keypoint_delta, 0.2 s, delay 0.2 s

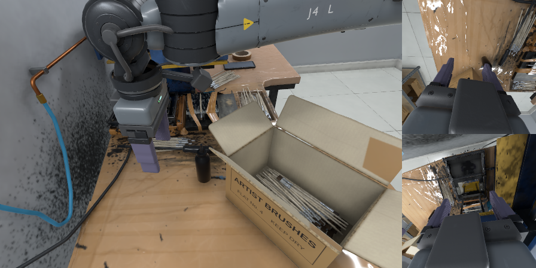R -255 199 673, 0 100 0, -2 0 100, 94. L -98 267 277, -2 100 2, 12 -2 99, 69. Camera 474, -4 65 76, 100 7 0

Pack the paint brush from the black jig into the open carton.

R500500500 L518518547510498489475500532
